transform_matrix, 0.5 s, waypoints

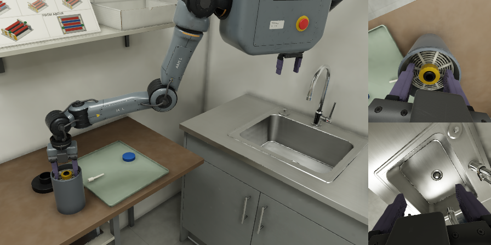R 315 -380 371, 0 0 -100, 0 -100 0, 94. L 109 696 151, 0 0 -100, 10 100 0, 55. Base. Camera -924 677 888, 81 -34 -47, -37 -93 4
right matrix: 1.000 0.001 0.001 0.315 0.001 -1.000 0.000 -0.380 0.001 0.000 -1.000 0.371; gripper: 0.094
left matrix: -0.995 0.098 0.002 0.109 0.098 0.995 0.002 0.696 -0.002 0.002 -1.000 0.151; gripper: 0.055
base: 0.000 0.000 0.000

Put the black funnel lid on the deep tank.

right matrix: 1.000 0.001 0.001 0.314 0.001 -1.000 0.001 -0.380 0.001 -0.001 -1.000 0.371
left matrix: -0.995 0.098 0.002 0.109 0.098 0.995 0.001 0.658 -0.002 0.002 -1.000 0.151
base: 0.001 0.037 -0.002
